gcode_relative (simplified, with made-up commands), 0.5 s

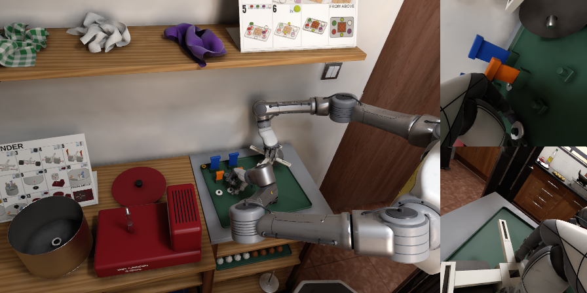R 655 -143 910, -4 -5 -100, -90 44 1, 18, tips 15 28 133, 17 77 135, 7 48 68, -11 46 60. L 681 92 840, 21 37 -90, -87 50 0, 12, tips 15 -30 134, 17 -71 135, 7 -48 73, -11 -44 65. Base. Camera 176 842 1915, 46 -58 -67, -74 -67 7

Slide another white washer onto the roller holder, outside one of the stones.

T1 G91 G1 X0.0 Y0.0 Z0.0 A0.0 B0.0 C0.0 S3.5
T2 G91 G1 X-0.3 Y-1.0 Z16.1 A-2.0 B1.1 C1.0 S0.0
T2 M100 (middle) 0.1 -0.6 -3.9
T2 M100 (ring) 0.0 -1.0 -2.8
